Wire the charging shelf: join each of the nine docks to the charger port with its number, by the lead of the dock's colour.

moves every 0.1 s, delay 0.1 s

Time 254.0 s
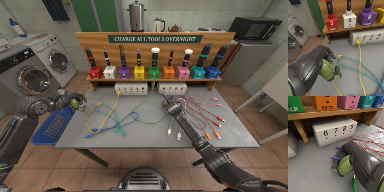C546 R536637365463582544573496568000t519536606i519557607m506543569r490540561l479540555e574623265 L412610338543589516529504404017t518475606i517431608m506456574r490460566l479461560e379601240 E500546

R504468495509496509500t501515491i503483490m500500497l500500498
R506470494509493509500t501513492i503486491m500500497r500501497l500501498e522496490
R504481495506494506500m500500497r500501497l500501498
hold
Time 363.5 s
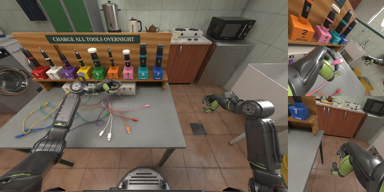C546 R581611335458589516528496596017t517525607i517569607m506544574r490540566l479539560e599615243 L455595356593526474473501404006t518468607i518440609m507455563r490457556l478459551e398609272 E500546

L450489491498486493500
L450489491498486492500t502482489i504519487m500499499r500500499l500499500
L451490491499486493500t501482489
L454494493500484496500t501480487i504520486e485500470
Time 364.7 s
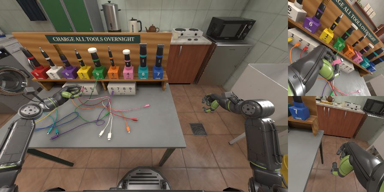C546 R582611336458589516528496596017t517525607i517569607m506544574r490540566l479539560e600615244 L406595353586527544546500411006t519468607i518440609m507455562r490456555l478458550e383606236 E500546

L481510499496483507500
L481510499495483507500e506506492
L481510500495482506500e513514497
L481510500495482506500e517517501
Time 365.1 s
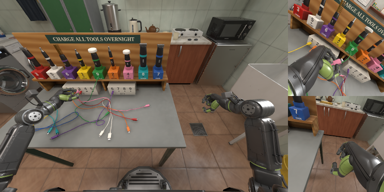C546 R582611336458589516528496596017t517525607i517569607m506544574r490540566l479539560e600615244 L397600353568538562567501426006t518468607i518440609m506454563r490456556l478458550e385608232 E500546

L481510500494483506500t500487493i503514492
L483510501493483506500t500490494i503512493
L485511502492483506500
L489510503491484506500t500488493i502514491
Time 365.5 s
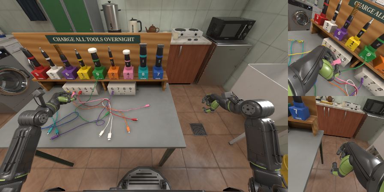C546 R582611336458589516528496596017t517525607i517569607m506544574r490540566l479539560e600615244 L388606354547550573584501446006t518468607i520440609m506454563r490456556l478458550e392615236 E500546

L492510503490485506500t500490495i500512493
L496509504488486506500
L499509505487487506500
L500509505487488506500t501487493i503514492
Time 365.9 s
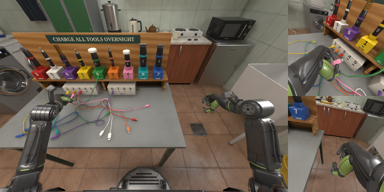C546 R581611336458589516528496596017t517525607i517569607m506544574r490540566l479539560e600615244 L385611356525565572594502466006t518468607i518440609m506454563r490456556l478458550e397618246 E500546

L500509505486488505500t500490494i502512493
L500509505486488504500
L500510506486488503500t500489494i503513493
L500512509486488502500t500490494i503512493
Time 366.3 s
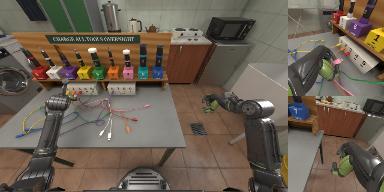C546 R581611336458589516528496596017t517525607i517569607m506544574r490540566l479539560e600615244 L384616357508579560599503483006t518468607i518440609m506454563r490456556l478458550e400617259 E500546

L500515513487489502500
L500520519490491501500e511491530
L500523524493494501500i500512493e511491527
L500520522t501489494i500513492
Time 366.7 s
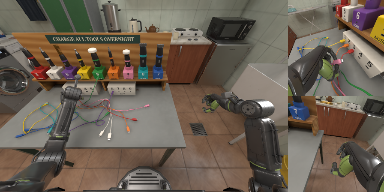C546 R581611336458589516528496596017t517525607i517569607m506544574r490540566l479539560e599615244 L383625364498589546600503498006t518468606i520440609m506454563r490456556l478458550e405613272 E500546

L500515517499499500500t501487493i501515491
L500507508t502484491i504517489
L500501502t501485492i503517490
Lt501487493i501514491
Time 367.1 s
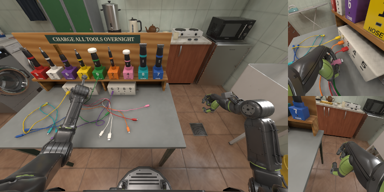C546 R581611335458589516528496596017t517525607i517569607m506544574r490540566l479539560e599615243 L383630370497590544600503500006t518468607i519440609m506454563r490456556l478458550e408612276 E500546

Lt501490494i502512493
Lt501490495
L500499500
L501499509500499500500
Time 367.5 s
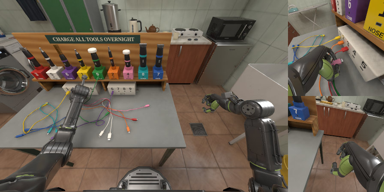C546 R581611335458589516528496596017t517525607i517569607m506544574r490540566l479539560e599615243 L383630370497590544600503500006t518468607i519440609m506454563r490456556l478458550e408612276 E500546

L501498518500497500500
L502498521500497500500
L502499519500497500500
L501499513
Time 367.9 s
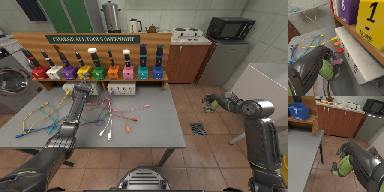C546 R581612335458589516528496596017t517525607i517569607m506544574r490540566l479539560e599615243 L384631378496590543600503504006t519468607i519440609m506454563r490456556l478458550e412608284 E500546

L499498507
L500497502
L501497501
L500500501
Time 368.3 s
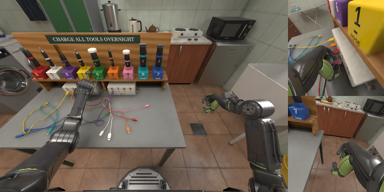C546 R581611335458589516528496596017t517525607i517569607m506544574r490540566l479539560e599615243 L384630381495590543600503505006t518468607i519440609m506454563r490456556l478458550e413606286 E500546

L499502501t501489494i502513493
L499501501t501486492i503515491
L500499502t501484491i503517490
L500499501500500500500t501482489i504519488
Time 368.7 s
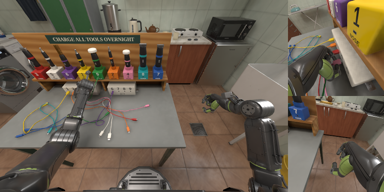C546 R581612336458589516528496596017t517525607i517569607m506544574r490540566l479539560e599615244 L384630382495590543600503505006t518468607i518440609m506454563r490456556l478458550e413606287 E500546

L499499501t502480488i505521486
Lt502478486i505522484
hold
hold
